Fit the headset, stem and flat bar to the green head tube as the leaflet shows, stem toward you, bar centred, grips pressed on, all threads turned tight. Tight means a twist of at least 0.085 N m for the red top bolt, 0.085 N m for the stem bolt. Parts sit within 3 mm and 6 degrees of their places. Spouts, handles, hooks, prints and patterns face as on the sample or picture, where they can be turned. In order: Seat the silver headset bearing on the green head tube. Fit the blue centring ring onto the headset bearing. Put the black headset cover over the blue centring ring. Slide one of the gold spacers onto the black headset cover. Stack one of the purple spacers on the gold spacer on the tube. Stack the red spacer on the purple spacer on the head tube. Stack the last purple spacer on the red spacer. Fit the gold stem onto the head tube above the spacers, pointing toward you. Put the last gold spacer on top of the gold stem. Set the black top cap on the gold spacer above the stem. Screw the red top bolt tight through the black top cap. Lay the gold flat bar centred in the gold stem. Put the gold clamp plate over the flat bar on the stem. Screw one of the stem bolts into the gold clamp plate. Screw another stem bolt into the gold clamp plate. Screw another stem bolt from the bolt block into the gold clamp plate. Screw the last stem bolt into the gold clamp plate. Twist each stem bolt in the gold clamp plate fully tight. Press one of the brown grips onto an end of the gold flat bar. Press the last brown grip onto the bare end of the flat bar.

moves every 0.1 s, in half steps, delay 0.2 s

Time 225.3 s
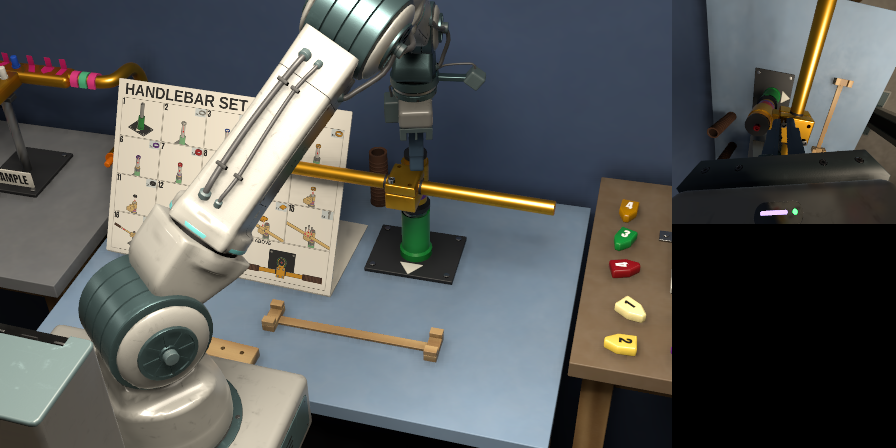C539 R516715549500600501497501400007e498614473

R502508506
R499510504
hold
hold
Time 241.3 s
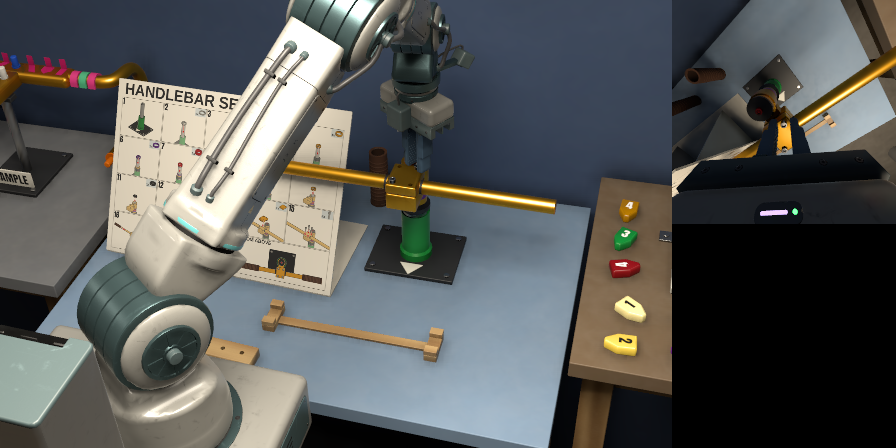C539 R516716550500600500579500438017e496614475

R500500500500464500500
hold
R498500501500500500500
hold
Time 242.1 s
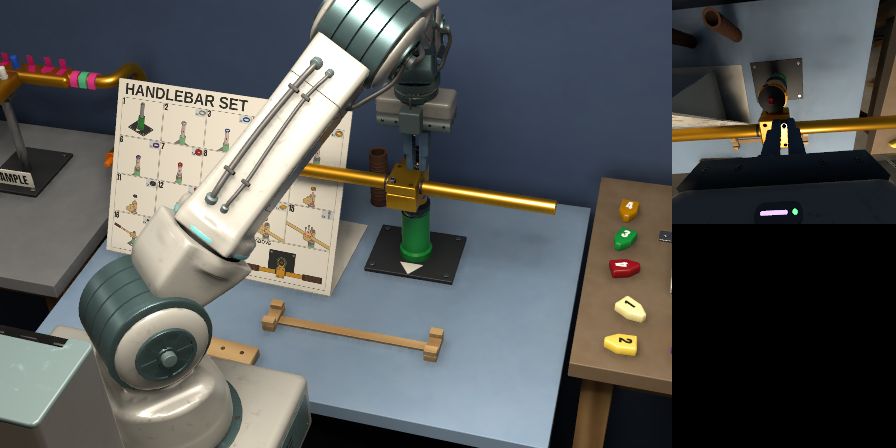C539 R516716550500600500596500471009e501616473

R500500500500504500500
R500500500500540500500
R500500500500586500500
R500500500502614499500
R500500500502620499500
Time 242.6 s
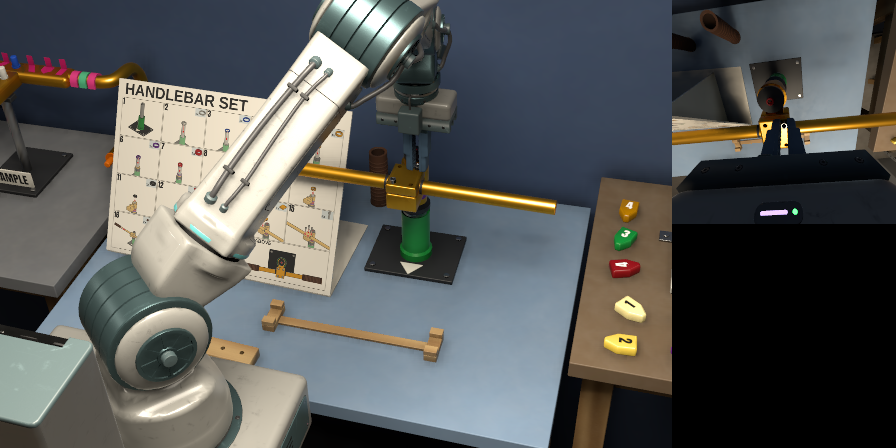C539 R516716550500600500592500462009e500616473

R500500500500622500500
R500500500500622500500
R500500500499622498500
R500500500499622498500
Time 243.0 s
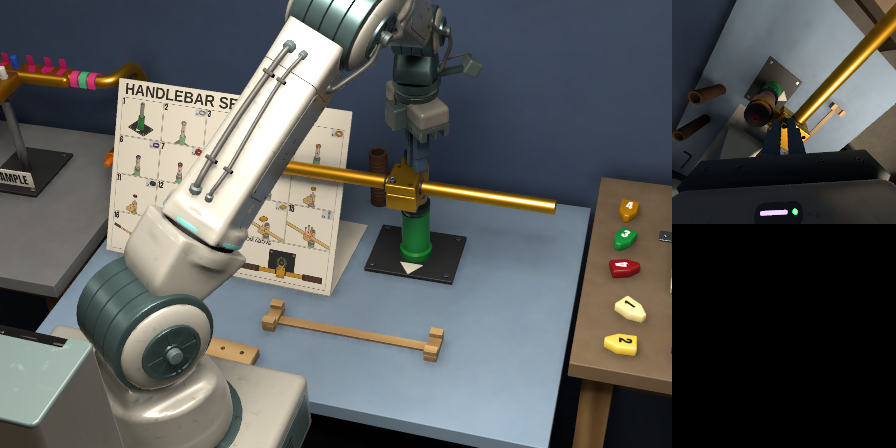C539 R516716550499600501533501406009e493612476

R500500500500622500500
R500498500500622500500
R500498500500622500500
R500498500500622500500
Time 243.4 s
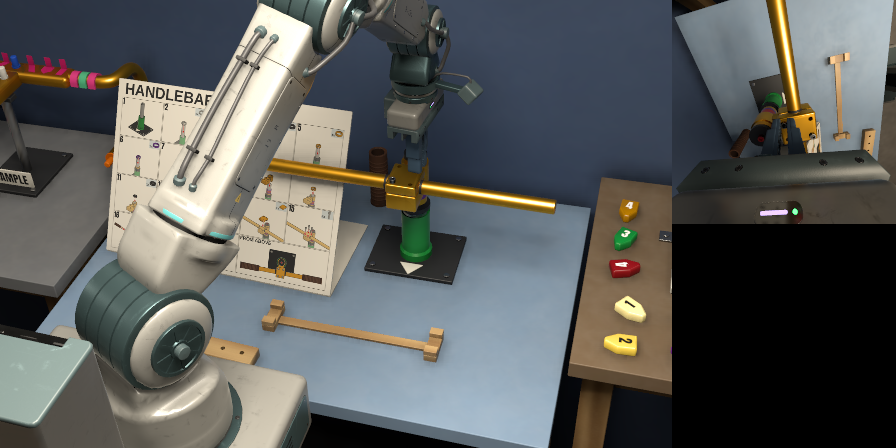C539 R516716549500600500440500420009e484610482

R500498500500622500500
R502498499500622500500
R502498499499622498500
R502498499499622498500
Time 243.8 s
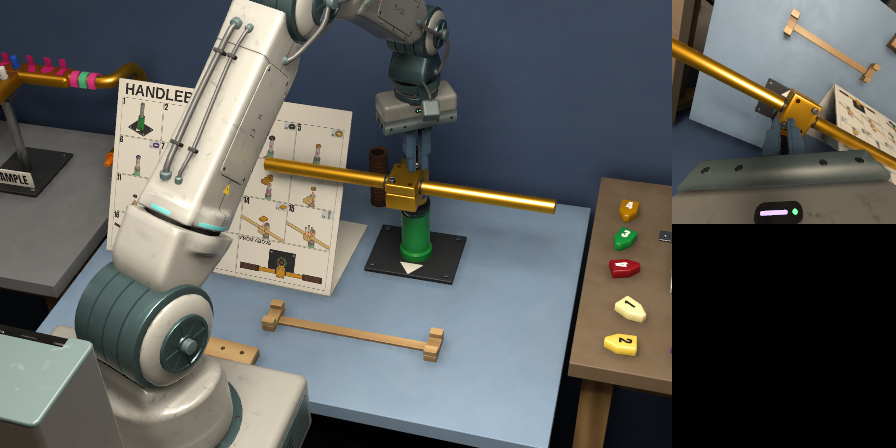C539 R516716549499600500400499495009e478609486

R500498500499622498500
R500498500502620499500
R500498500502620499500
R500498500500622500500
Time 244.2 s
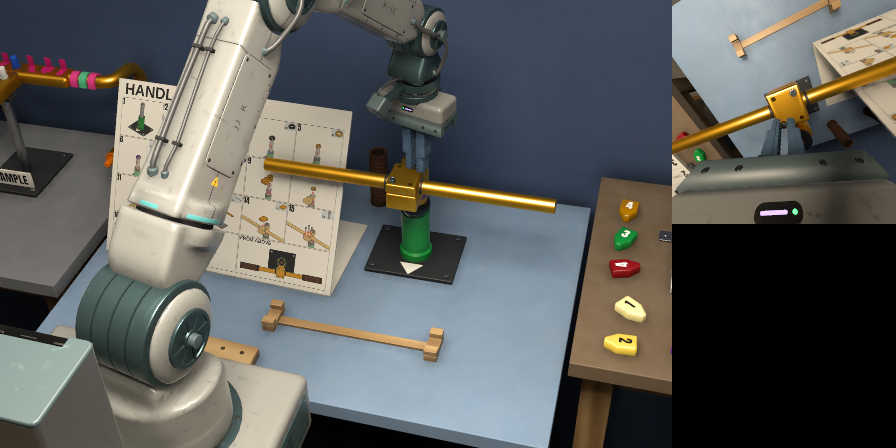C539 R516716549500600499432500573009e471609490

R500498500500622500500
R500500500500622500500
R499500498500622500500
R499498498500622500500
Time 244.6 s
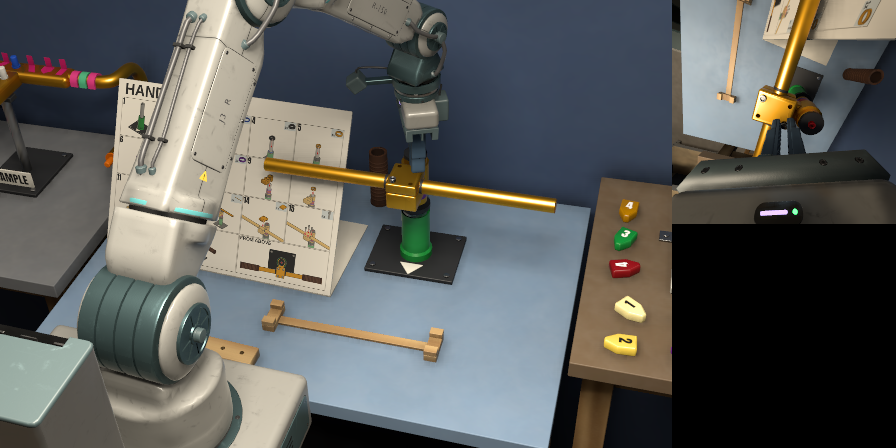C539 R516716550499600500501500600009e467610494

R499498498500622500500
R499498498498622501500
R499498498498622501500
R500498500500622500500
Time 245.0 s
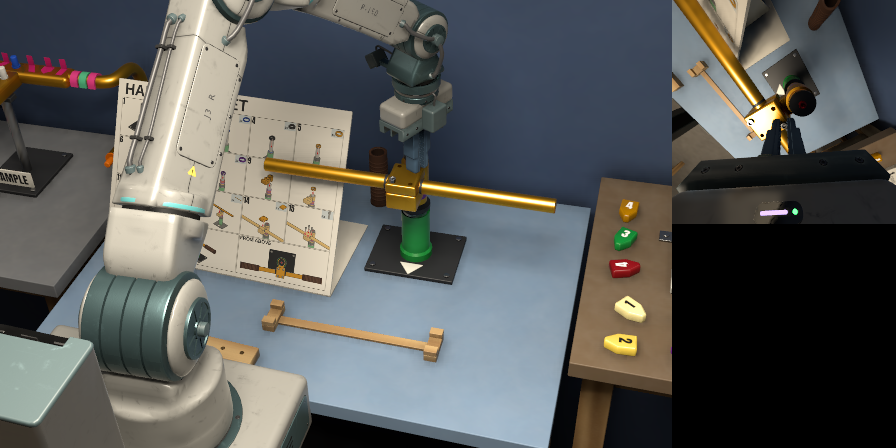C539 R516717550500600501577500564009e460612498

R500498500500622500500
R500498500500622500500
R500498500499618498500
R499500498499612498500
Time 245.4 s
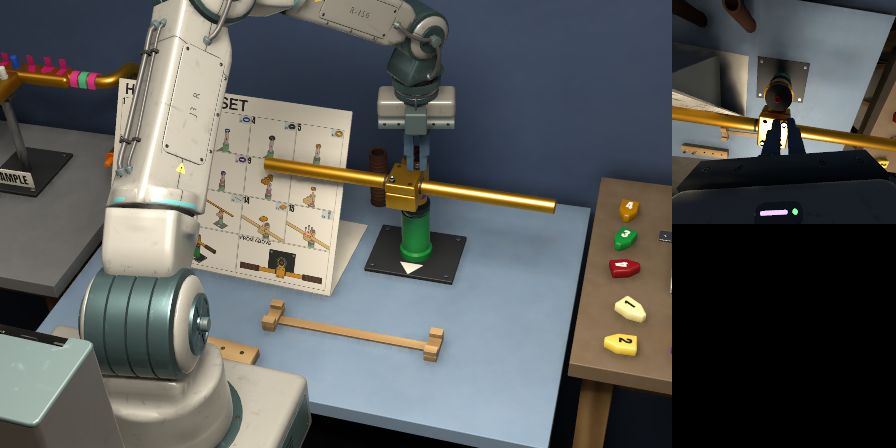C539 R516717550499600501598501481009e454616503

R499500498500584500500e470528523
R500498500500542500500
R500498500
hold
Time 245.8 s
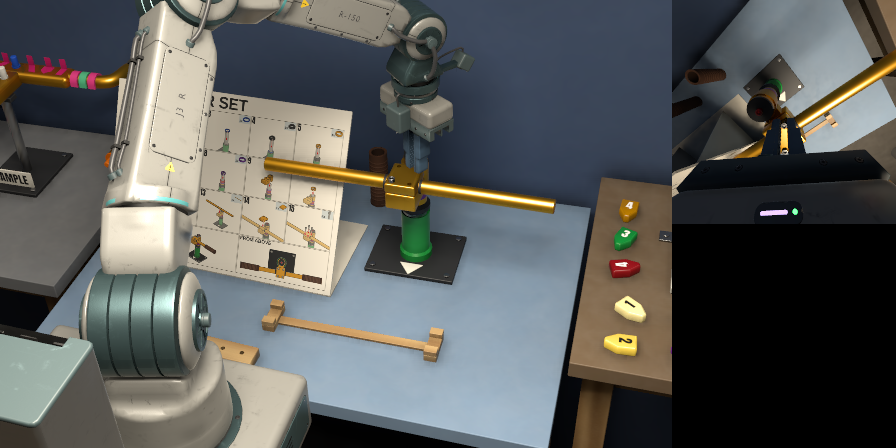C539 R516717549500600501558501419009e448621507

hold
hold
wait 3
R502496499500500500510
R502496499500500500508
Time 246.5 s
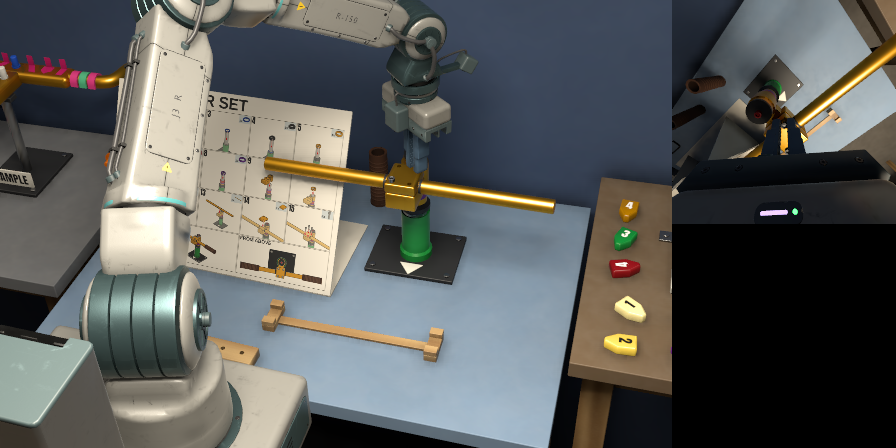C539 R516717550500600501555500416009e447622508

hold
hold
R498502501500488500500
R499500498500446500500
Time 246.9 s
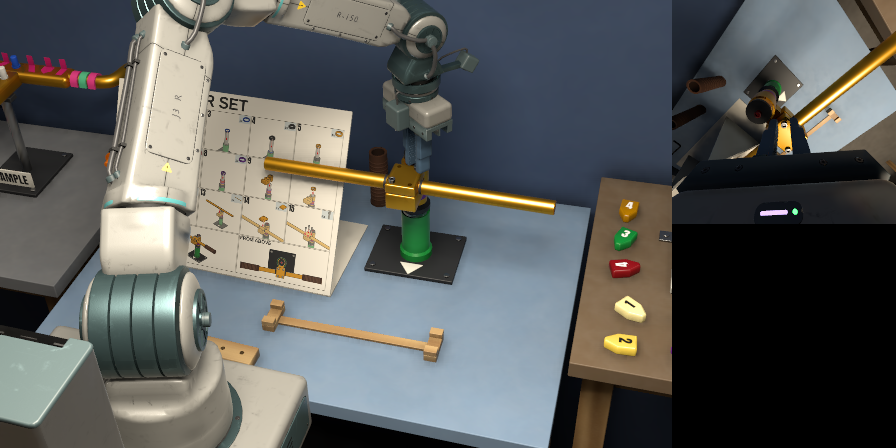C539 R516716549500600501555501416017e447622508

R499498498500404500500
R500496500500382500500
R500496500499378498500
R500498500499378498500
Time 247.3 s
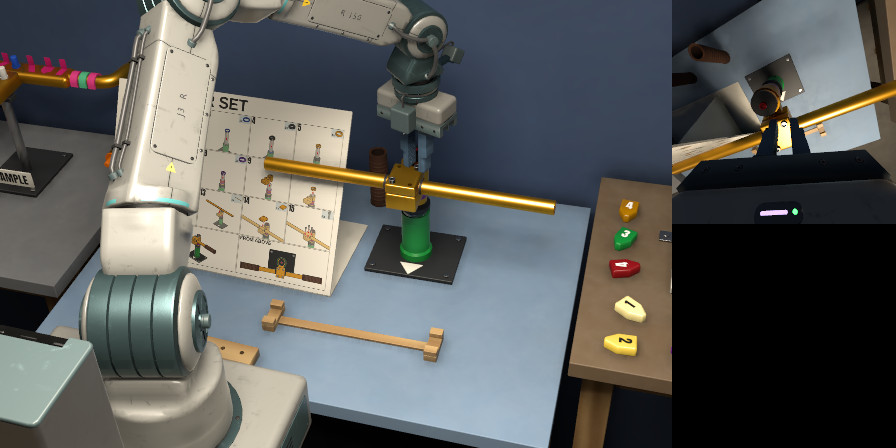C539 R516716549500600501586501449017e449619506

R500500500500378500500
R500500500498378501500
R502498499498378501500
R500500500500378500500
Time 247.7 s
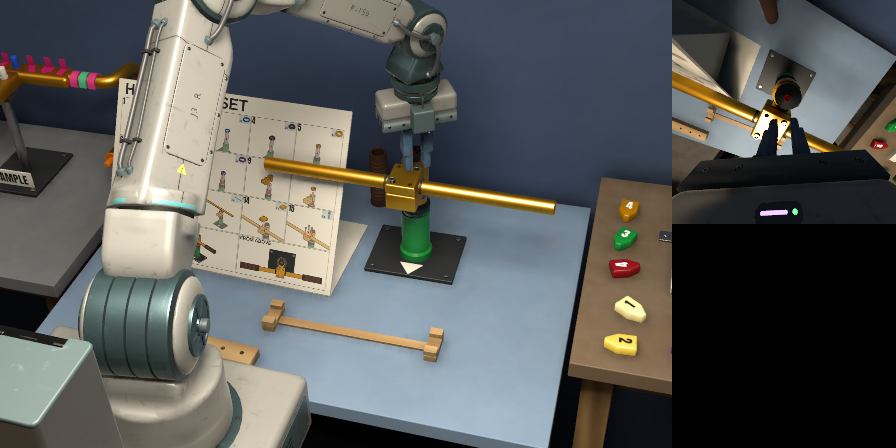C539 R516716549500600500590500544017e457614500

R500500500500380500500
R500500500500380500500
R500500500500378500500
R500498500500378500500
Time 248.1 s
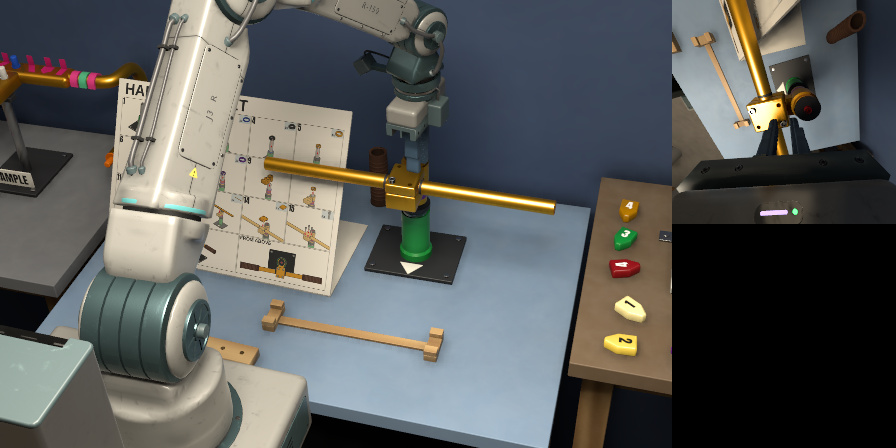C539 R516716549500600500525500597017e463611495

R500500500498378501500
R500500500498378501500
R500500500500378500500
R502500499500378500500
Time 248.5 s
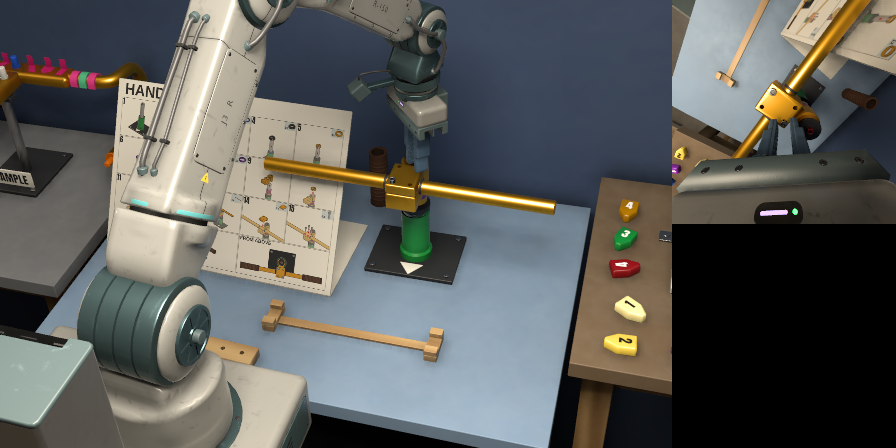C539 R516716550500600499451501587017e468610492

R500500500500378500500
R500500500500378500500
R500500500500378500500
R500500500500378500500
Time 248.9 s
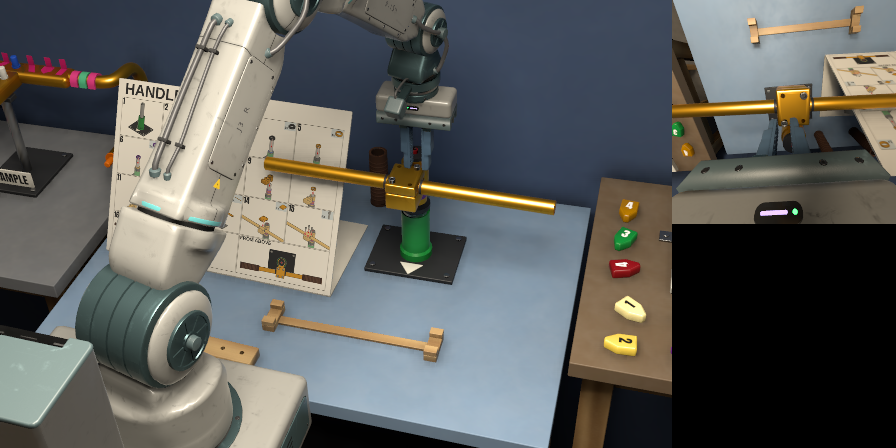C539 R516716550500600500402500518017e475609488

R500502500497380499500
R500500500499380498500
R500500500500378500500
R499500498498378501500
